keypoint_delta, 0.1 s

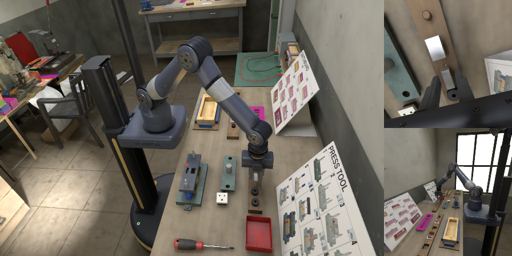R 161 775 629, 0 100 0, 98 0 -20, 28. Base. Camera 1680, -7 62 78, 99 12 0

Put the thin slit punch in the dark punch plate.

R500500500509500498491500502
